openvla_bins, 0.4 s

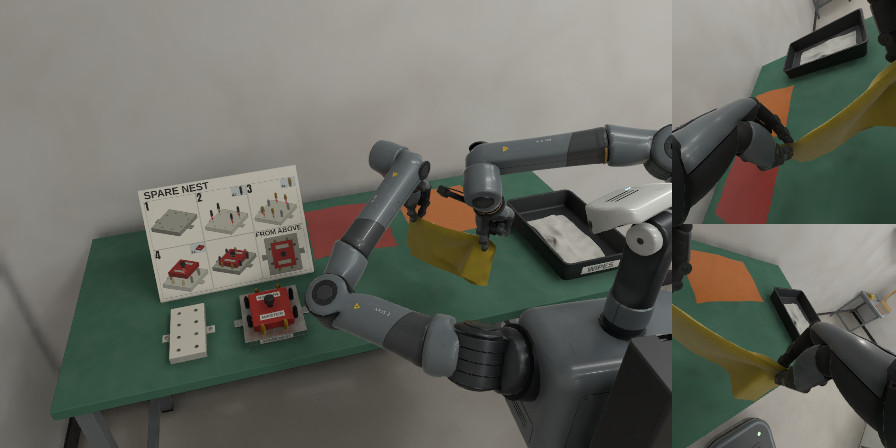R 351 42 1227, 1 84 54, 66 -41 63, 0, tips 15 37 124, 24 50 125, 6 45 64, -14 43 56. L 201 -21 1335, 2 84 53, -66 41 -63, 0, tips 17 -40 122, 24 -54 123, 6 -45 63, -14 -43 57. Base. Camera 1778, -6 -82 -58

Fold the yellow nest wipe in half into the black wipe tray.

119 130 122 128 135 135 1 128 128 128 128 128 128 128 128 128 128 128 128 125 127 127 128 135 136 0 128 128 128 128 128 128 128 128 128 128 128 128 128 128 128
